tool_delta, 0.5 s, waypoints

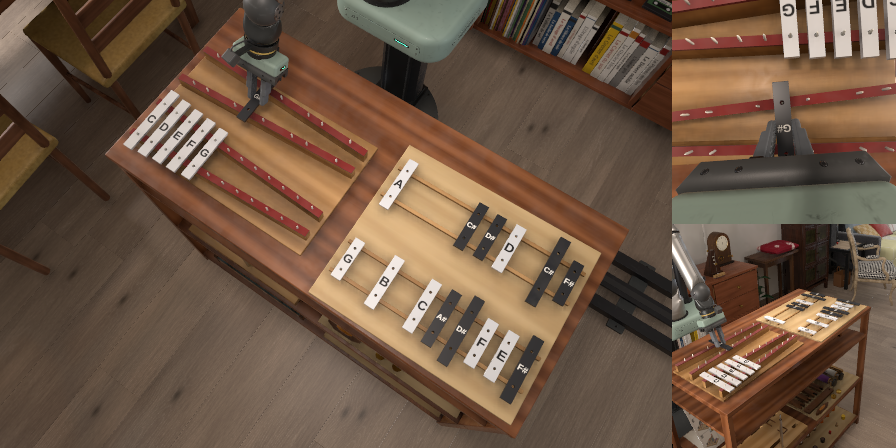R -197 1016 662, -19 94 -28, -83 0 56, 22. Base. Camera 1942, -2 94 33, 100 2 0

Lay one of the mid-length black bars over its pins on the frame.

R497500510500501501491
